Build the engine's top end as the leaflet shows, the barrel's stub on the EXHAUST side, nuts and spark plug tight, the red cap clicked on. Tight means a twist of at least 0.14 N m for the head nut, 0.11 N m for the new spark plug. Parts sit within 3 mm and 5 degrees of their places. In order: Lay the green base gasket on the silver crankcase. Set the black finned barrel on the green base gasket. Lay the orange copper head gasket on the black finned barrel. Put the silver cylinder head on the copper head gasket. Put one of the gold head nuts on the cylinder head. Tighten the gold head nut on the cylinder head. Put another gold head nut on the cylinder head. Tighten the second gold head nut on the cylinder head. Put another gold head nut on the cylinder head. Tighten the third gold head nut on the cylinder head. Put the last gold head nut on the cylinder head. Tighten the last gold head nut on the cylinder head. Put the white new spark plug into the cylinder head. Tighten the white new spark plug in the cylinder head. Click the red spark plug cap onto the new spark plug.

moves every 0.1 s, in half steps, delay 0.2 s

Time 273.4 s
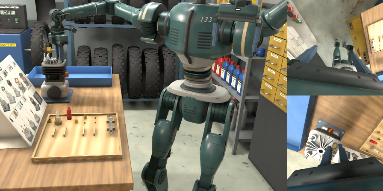C521 R395600625500600501578500438022e460535659 L571548478500600500413500550110e643493499

R500500500498384499500
R500500500498382499500e499510502
R500500500500382500500
R500500500500384500500
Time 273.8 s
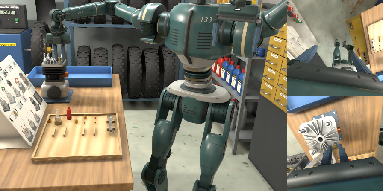C521 R395600625500600501598499520022e460536660 L571548478500600500413500550110e643493499

R500500500500384500500e502504501
R500500500498384499500
R500500500498384499500
R499500502500390500478e497508500
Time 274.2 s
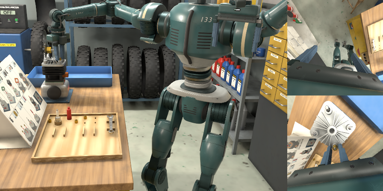C521 R395600625500600501547499588022e460537660 L571549478500600501413500550110e643493499

R500500500500428500500
R501500498500472500500
hold
hold
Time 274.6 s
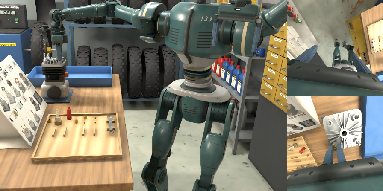C521 R395600626500600501487499599013e460538660 L571548478500600500413500550110e643492499

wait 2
R501500498500546500500
R501500498500594500500
R500500500500612500500e497500498
R500500500500614500500
